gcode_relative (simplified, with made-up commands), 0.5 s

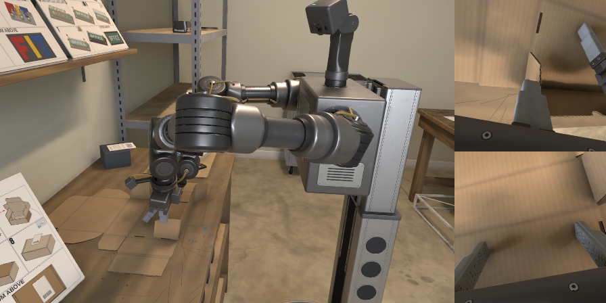R 600 39 838, 59 -1 -80, -2 -100 0, 110. L 518 205 907, 9 -27 -96, -5 -96 27, 0. Base. Camera 289 1073 1437, 6 -94 -35, -100 -7 3

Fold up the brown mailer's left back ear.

T1 G91 G1 X0.0 Y0.0 Z0.0 A0.0 B0.0 C0.0 S110.0
T2 G91 G1 X43.6 Y22.1 Z2.9 A5.2 B1.4 C0.2 S0.0
